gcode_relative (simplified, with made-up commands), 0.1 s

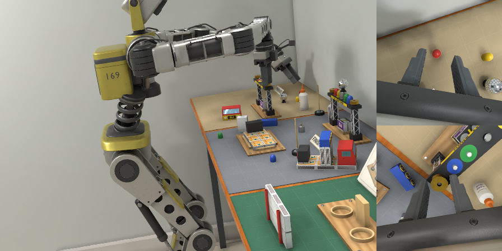R 480 63 140, 0 0 -100, 55 83 0, 32. L 663 320 69, 48 -32 -82, -55 -83 0, 40. Base. Camera 73 -1685 542, 5 96 -29, 99 -9 -14

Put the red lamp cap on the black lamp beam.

T1 G91 G1 X0.0 Y0.0 Z0.0 A0.0 B0.0 C12.0 S32.2
